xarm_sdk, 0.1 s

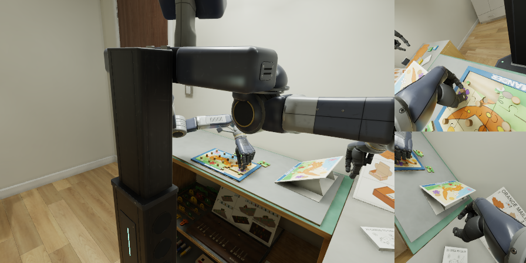R 403 -410 189, 3 2 -100, 91 42 4, 12, tips 15 28 125, 15 66 126, 6 44 74, -10 40 66, -21 39 60. L 418 -5 41, -4 -6 -100, 52 85 -7, 3, tips 15 -36 124, 16 -62 125, 7 -45 63, -10 -43 56, -22 -42 51. Base. Camera -398 -443 518, 71 63 -32, 68 -74 4
right.set_servo_cartesian([403.4, -410.5, 189.4, 178.0, -0.2, 115.0])
right.set_gripper_position(108)
right.move_thumb(14.8, 27.5, 124.6)
right.move_index(15.4, 65.8, 125.6)
right.move_middle(6.4, 43.8, 74.4)
right.move_ring(-9.6, 40.4, 65.8)
right.move_little(-21.3, 38.7, 59.6)
left.set_servo_cartesian([418.4, -5.2, 40.5, -176.0, -0.2, 148.8])
left.set_gripper_position(23)
left.move_thumb(15.2, -35.8, 124.2)
left.move_index(16.5, -62.1, 125.5)
left.move_middle(6.6, -44.7, 63.1)
left.move_ring(-10.1, -43.2, 55.7)
left.move_little(-21.8, -41.6, 51.3)
base.move(0.0, 0.0, 0.0)

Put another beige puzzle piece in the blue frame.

right.set_servo_cartesian([403.1, -410.4, 189.6, 178.0, -0.1, 115.0])
right.set_gripper_position(105)
right.move_thumb(14.9, 26.8, 124.6)
right.move_index(15.3, 65.6, 125.5)
right.move_middle(6.1, 43.0, 73.9)
right.move_ring(-9.6, 40.4, 65.1)
right.move_little(-21.0, 38.8, 59.1)
left.set_servo_cartesian([419.2, -4.8, 51.9, -176.0, -0.3, 149.2])
left.set_gripper_position(92)
left.move_thumb(15.2, -27.8, 124.2)
left.move_index(15.5, -67.1, 125.5)
left.move_middle(6.6, -44.7, 65.1)
left.move_ring(-10.1, -41.2, 59.7)
left.move_little(-21.7, -40.6, 53.3)
base.move(0.0, 0.1, 0.0)
